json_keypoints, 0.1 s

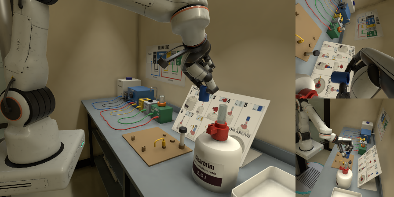R 665 -38 1072, 63 -2 -78, 4 100 1, 16, tips 25 41 154, 24 93 156, 9 63 89, -15 60 79, -31 59 72. Base. Camera 353 -560 1182, 17 96 -24, 99 -17 2
{"arm": {"points": [589.0, -35.8, 1165.4, 664.1, -55.7, 1072.2, 665.4, -19.6, 1072.6], "thumb": [24.7, 40.6, 154.0], "index": [24.4, 92.6, 155.8], "middle": [8.9, 63.5, 89.4], "ring": [-14.5, 60.3, 79.5], "little": [-31.1, 59.2, 71.9]}, "base": [0.0, 0.0, 0.000]}

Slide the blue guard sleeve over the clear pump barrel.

{"arm": {"points": [609.8, -68.7, 1180.2, 684.0, -89.6, 1087.6, 686.9, -69.1, 1087.7], "thumb": [25.2, 46.1, 152.3], "index": [25.8, 87.0, 154.0], "middle": [8.9, 63.5, 89.3], "ring": [-14.9, 60.7, 79.3], "little": [-30.4, 59.1, 71.7]}, "base": [-0.1, 0.0, 0.000]}
